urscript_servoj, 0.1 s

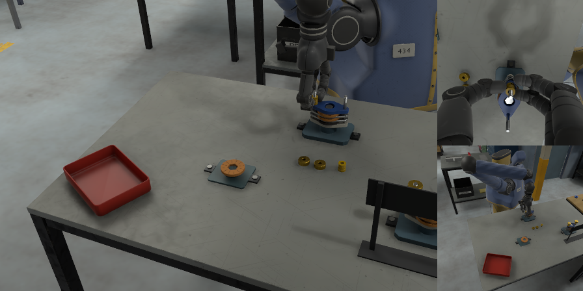R joints 9 133 13 133 -72 45 -3, 441 -445 82, 0 1 -100, -81 58 1, 12, tips 0 -18 158, 15 16 160, -15 16 160. Torso joints 370. Base. Camera 1474 -818 773, -80 10 -59, 19 98 -8
servoj([0.1637, 2.3139, 0.2204, 2.3169, -1.2523, 0.7859, -0.0501])
rq_move(235)
set_thumb([0.000, -0.018, 0.158])
set_index([0.015, 0.016, 0.160])
set_middle([-0.015, 0.016, 0.160])
set_torso([0.370])
set_base([0.000, 0.000, 0.0000])

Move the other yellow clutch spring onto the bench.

rq_move(241)
set_thumb([0.000, -0.016, 0.156])
set_index([0.015, 0.014, 0.158])
set_middle([-0.015, 0.013, 0.158])
set_base([0.000, 0.000, -0.0003])
